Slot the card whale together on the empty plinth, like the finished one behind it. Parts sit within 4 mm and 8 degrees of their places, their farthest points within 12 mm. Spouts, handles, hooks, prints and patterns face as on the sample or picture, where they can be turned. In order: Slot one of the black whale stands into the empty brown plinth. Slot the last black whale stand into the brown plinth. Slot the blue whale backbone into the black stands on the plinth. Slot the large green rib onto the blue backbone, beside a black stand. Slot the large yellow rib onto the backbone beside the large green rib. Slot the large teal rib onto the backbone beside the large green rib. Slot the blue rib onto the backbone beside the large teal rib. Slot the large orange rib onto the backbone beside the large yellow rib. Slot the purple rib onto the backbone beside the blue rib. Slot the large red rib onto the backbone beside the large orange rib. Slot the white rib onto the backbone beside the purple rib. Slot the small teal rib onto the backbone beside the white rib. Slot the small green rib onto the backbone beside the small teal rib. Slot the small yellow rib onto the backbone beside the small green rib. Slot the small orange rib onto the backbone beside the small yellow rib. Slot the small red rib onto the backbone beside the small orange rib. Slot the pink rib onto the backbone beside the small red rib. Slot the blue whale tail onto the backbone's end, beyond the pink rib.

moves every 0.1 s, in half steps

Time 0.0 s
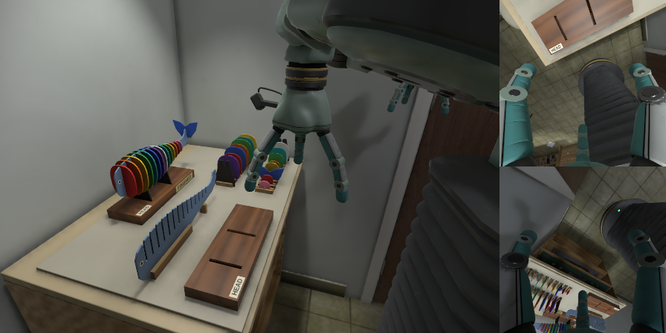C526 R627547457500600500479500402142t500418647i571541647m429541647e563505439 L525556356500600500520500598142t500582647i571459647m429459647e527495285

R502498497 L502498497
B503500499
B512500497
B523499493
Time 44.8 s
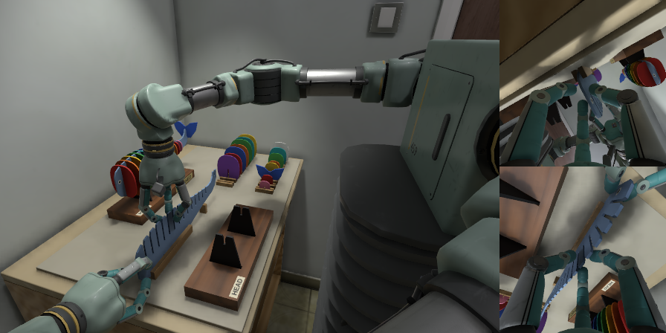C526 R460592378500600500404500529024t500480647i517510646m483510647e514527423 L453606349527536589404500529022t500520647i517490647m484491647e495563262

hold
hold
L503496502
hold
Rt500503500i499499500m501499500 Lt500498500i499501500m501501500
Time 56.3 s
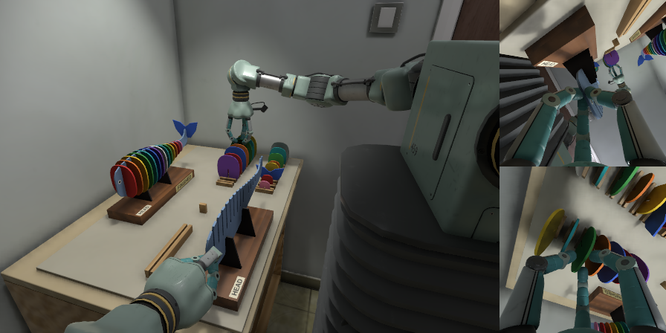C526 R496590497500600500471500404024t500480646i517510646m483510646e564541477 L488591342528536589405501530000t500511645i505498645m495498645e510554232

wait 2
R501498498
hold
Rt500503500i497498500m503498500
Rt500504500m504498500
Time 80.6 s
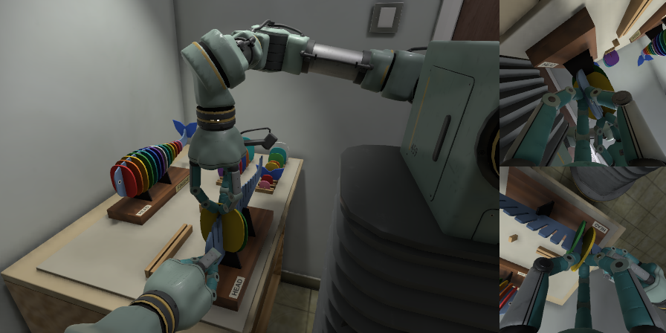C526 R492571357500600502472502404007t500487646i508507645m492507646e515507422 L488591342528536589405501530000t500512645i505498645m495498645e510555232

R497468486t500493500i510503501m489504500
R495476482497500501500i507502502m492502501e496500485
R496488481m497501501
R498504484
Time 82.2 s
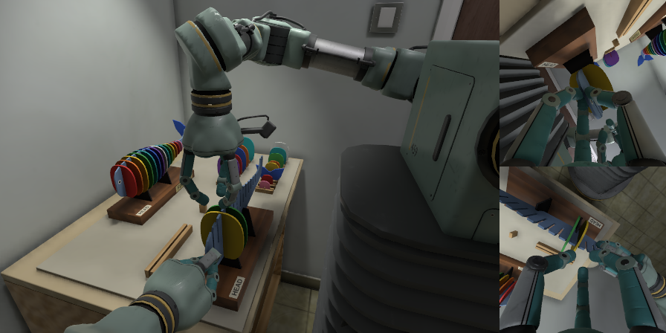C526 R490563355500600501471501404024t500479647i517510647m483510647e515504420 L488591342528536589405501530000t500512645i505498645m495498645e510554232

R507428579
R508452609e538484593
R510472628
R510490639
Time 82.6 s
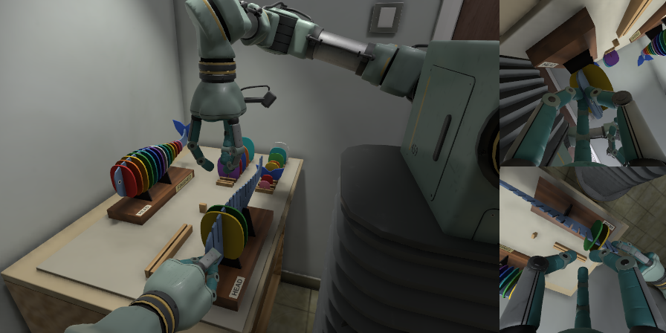C526 R491555372500600500471500404024t500480647i517510647m483510647e521498433 L488591342528536589405501530000t500512645i505498645m495498645e510554232

R510502642
R510512642500500500500
R510518642
R510524642e565546597
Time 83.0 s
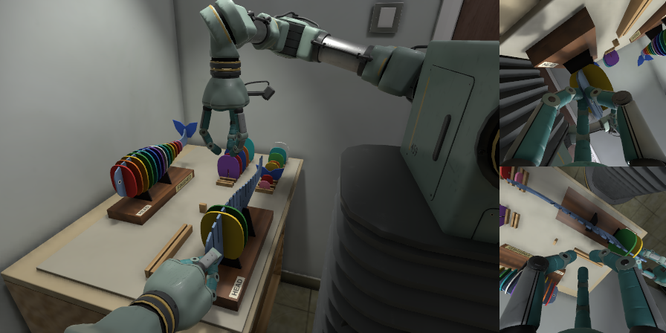C526 R492557391500600500471500404024t500480647i517510647m483510647e531502451 L488591342528536589405501530000t500512645i505498645m495498645e510554232

R510524642e566546588
R510526642e568552582
R509526641
R510528639
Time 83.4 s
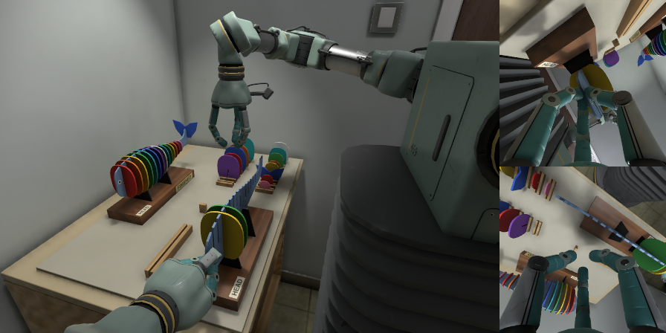C526 R494562417500600500471500404024t500480647i517510647m483510647e543509465 L488591342528536589405501530000t500512645i505498645m495498645e510554232

R510526639
R510526639
R511526640
R509526641
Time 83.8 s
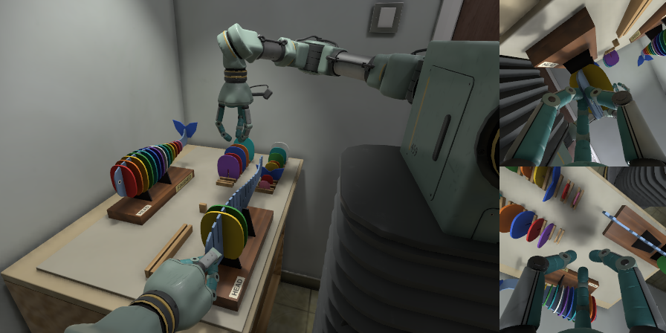C526 R495566439500600500471499404024t500480647i517510647m483510647e554515474 L488591342528536589405501530000t500512645i505498645m495498645e510554232

R509526641
R510526639
R511528640
R510528639
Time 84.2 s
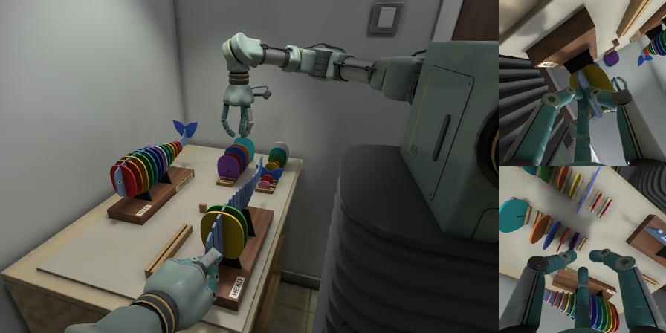C526 R496571462500600499471499404024t500480647i517510647m483510647e564520479 L488591342528536589405501530000t500512645i505498645m495498645e510554232

R510528639
R509530637
R511532638
R510538632
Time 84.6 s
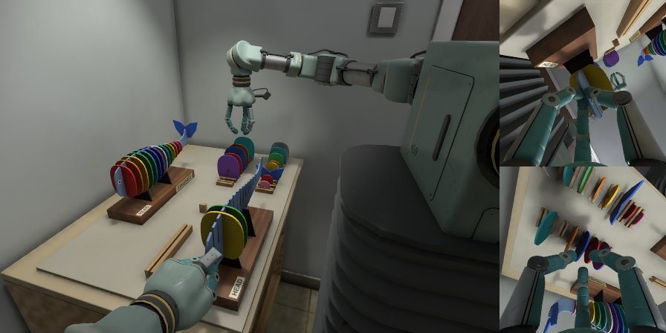C526 R497576484500600499471499404024t500480647i517510647m483510647e568525481 L488591342528536589405501530000t500511645i505498645m495498645e510554232

R510544628
R508550609
R508552588
R505552557
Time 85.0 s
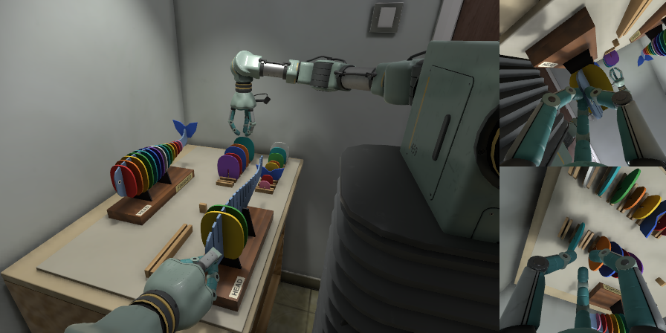C526 R499585502500600499471499404024t500480647i517510647m483510647e567529480 L488591342528536589405501530000t500511645i505498645m495498645e510554232

R504546534
R502534516
R501522506
hold
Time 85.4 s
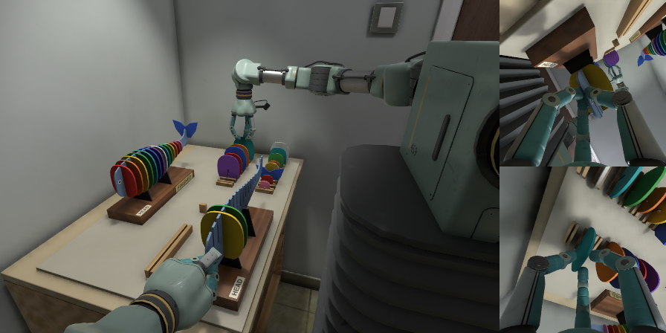C526 R499591505500600500471500404024t500480647i517510647m483510647e565532480 L488591342528536589405501530000t500512645i505498645m495498645e510554232

hold
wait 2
R504498498
Rt500505500i496498500m504497500
Rt500506500
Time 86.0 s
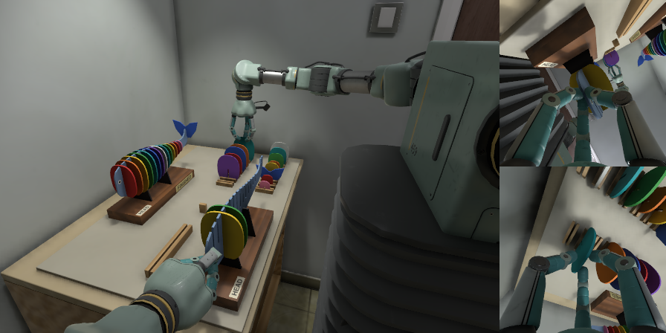C526 R499591505500600500471500404020t500483647i516509647m484509647e565533480 L488591342528536589405501530000t500512645i505498645m495498645e510554232

Rt500506500i496497500m505497500
Rt500506500i496497500m505497500
Rt500506500i496497500m505497500
Rt500506500i495497500m505497500
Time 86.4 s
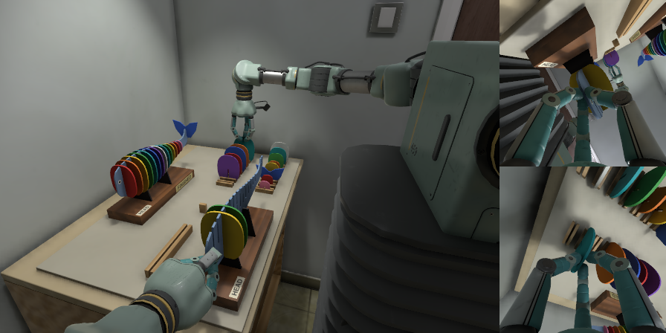C526 R499591505500600500471500404009t500489647i512507647m489507647e565533480 L488591342528536589405501530000t500512645i505498645m495498645e510554232

Rt500501499i495497499m501499499
Ri494496499
Ri494496499
Rt500506497i495497497m505496497
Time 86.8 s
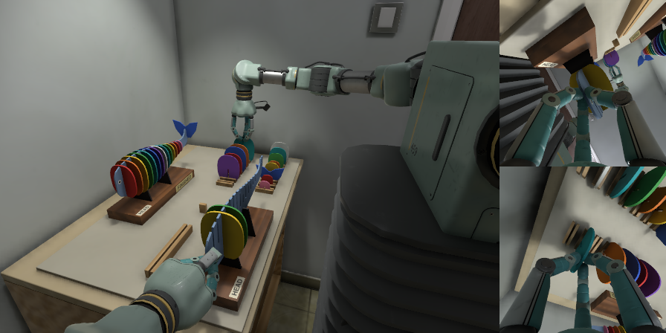C526 R499591505500600500471500404005t500488647i507505647m490506646e565533480 L488591342528536589405501530000t500512645i505498645m495498645e510554232

Rt500516492i486491489m516490490
Rt500523486i478485481m525485482
R501494498t500525485i476483479m524484480
R501478498t500524485i478484480
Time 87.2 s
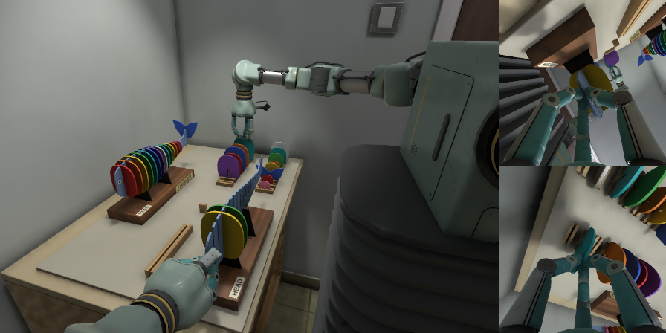C526 R499591505500600500471500404000t500491646i504505645m495505644e565533480 L488591342528536589405501530000t500512645i505498645m495498645e510554232

R502458497i477484479m523485480
R503426492
R502398487
R502376472
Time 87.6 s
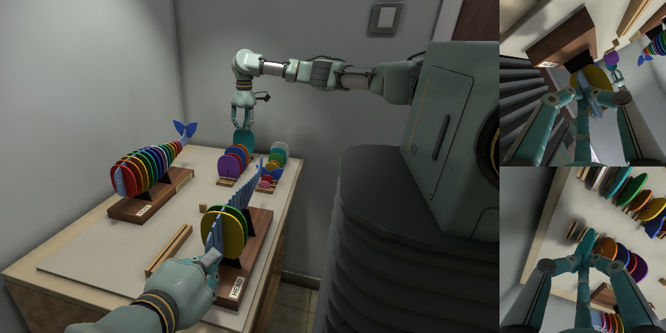C526 R499580504499600500471500404000t500491646i504505645m495505644e566529480 L488591342528536589405501530000t500512645i505498645m495498645e510554232

R501366455
R501370431
R501382409
R501402387
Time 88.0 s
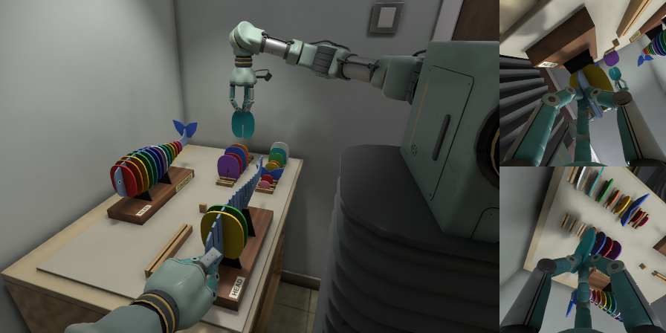C526 R498560493499600500471500404000t500491646i504505645m495505644e567519481 L488591342528536589405501530000t500512645i505498645m495498645e510554232

R500420372
R500442360
R499458355
R500472350
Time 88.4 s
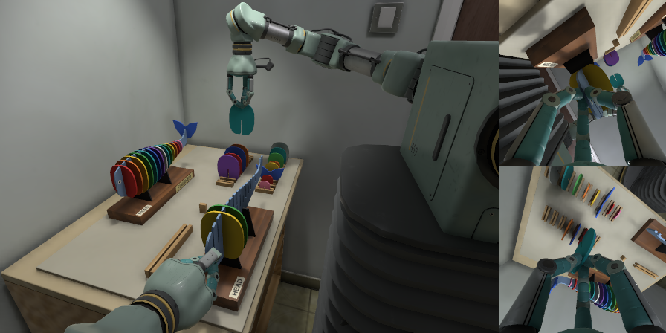C526 R498551471499600501471500404000t500491646i504505645m495505644e566511480 L488591342528536589405501530000t500512645i505498645m495498645e510554232

R501480349
R499486347
R499488347
R499488347
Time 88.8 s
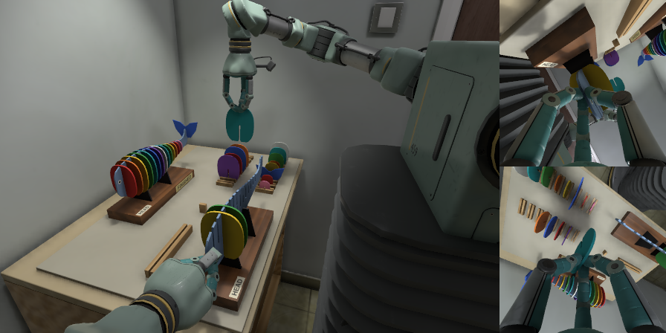C526 R497549447500600501471500404000t500491646i504505645m495505644e561506477 L488591342528536589405501530000t500512645i505498645m495498645e510555232

R501488349
R501488349
R501488349
R499488347e422474433
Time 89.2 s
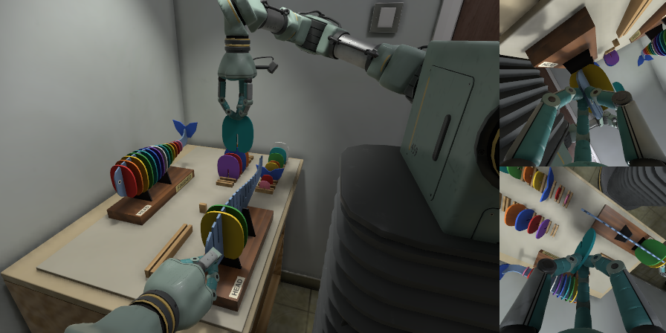C526 R497547423500600501471500404000t500491646i504505645m495505644e551500469 L488591342528536589405501530000t500512645i505498645m495498645e510554232

R501488349
R501490349
R501490349
R500488350
